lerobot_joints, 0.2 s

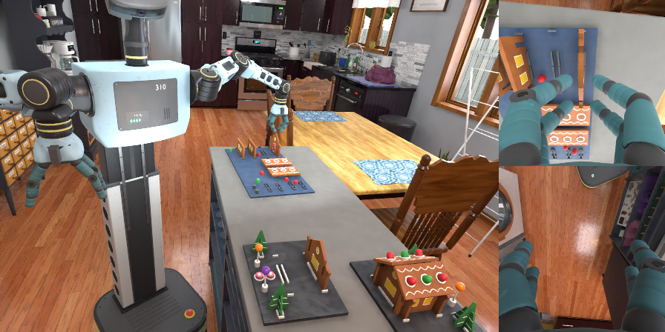R joints -15 102 29 134 -72 92 160, 331 -289 291, 0 0 -100, 36 93 0, 112, tips 19 -66 131, 19 66 131, -19 66 131, -19 -66 131. L joints 69 125 -112 55 -55 67 -16, -32 762 145, 0 0 -100, 44 90 0, 22, tips 19 19 131, 19 -19 131, -19 -19 131, -19 19 131. Torso joints 781. Base. Camera 989 -397 653, -65 62 -43, 66 74 8
{"right_j1.pos": -14.5, "right_j2.pos": 101.8, "right_j3.pos": 29.4, "right_j4.pos": 134.3, "right_j5.pos": -71.7, "right_j6.pos": 92.3, "right_j7.pos": 159.9, "right_grip.pos": 100, "right_thumb_x.pos": 18.6, "right_thumb_y.pos": -65.9, "right_thumb_z.pos": 131.1, "right_index_x.pos": 18.6, "right_index_y.pos": 65.8, "right_index_z.pos": 131.2, "right_middle_x.pos": -18.6, "right_middle_y.pos": 65.8, "right_middle_z.pos": 131.2, "right_ring_x.pos": -18.6, "right_ring_y.pos": -65.8, "right_ring_z.pos": 131.2, "left_j1.pos": 68.5, "left_j2.pos": 125.3, "left_j3.pos": -111.5, "left_j4.pos": 55.4, "left_j5.pos": -55.2, "left_j6.pos": 67.0, "left_j7.pos": -15.6, "left_grip.pos": 19, "left_thumb_x.pos": 18.6, "left_thumb_y.pos": 19.2, "left_thumb_z.pos": 130.8, "left_index_x.pos": 18.6, "left_index_y.pos": -18.8, "left_index_z.pos": 130.9, "left_middle_x.pos": -18.6, "left_middle_y.pos": -18.8, "left_middle_z.pos": 130.9, "left_ring_x.pos": -18.6, "left_ring_y.pos": 19.0, "left_ring_z.pos": 131.1, "t1.pos": 780.7, "forward.pos": 0.0, "left.pos": 0.0, "turn_left.pos": 0.0}

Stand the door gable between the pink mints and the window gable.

{"right_j1.pos": -14.5, "right_j2.pos": 101.8, "right_j3.pos": 29.4, "right_j4.pos": 134.3, "right_j5.pos": -71.6, "right_j6.pos": 92.3, "right_j7.pos": 159.9, "right_grip.pos": 100, "right_thumb_x.pos": 18.6, "right_thumb_y.pos": -65.8, "right_thumb_z.pos": 131.2, "right_index_x.pos": 18.6, "right_index_y.pos": 65.7, "right_index_z.pos": 131.2, "right_middle_x.pos": -18.6, "right_middle_y.pos": 65.7, "right_middle_z.pos": 131.2, "right_ring_x.pos": -18.6, "right_ring_y.pos": -65.7, "right_ring_z.pos": 131.2, "left_j1.pos": 69.6, "left_j2.pos": 124.8, "left_j3.pos": -113.2, "left_j4.pos": 55.2, "left_j5.pos": -55.1, "left_j6.pos": 66.0, "left_j7.pos": -15.6, "left_grip.pos": 19, "left_thumb_x.pos": 18.6, "left_thumb_y.pos": 19.5, "left_thumb_z.pos": 130.8, "left_index_x.pos": 18.6, "left_index_y.pos": -18.6, "left_index_z.pos": 130.8, "left_middle_x.pos": -18.6, "left_middle_y.pos": -18.9, "left_middle_z.pos": 130.8, "left_ring_x.pos": -18.6, "left_ring_y.pos": 19.0, "left_ring_z.pos": 131.0, "t1.pos": 780.6, "forward.pos": 0.0, "left.pos": 0.0, "turn_left.pos": 0.0}
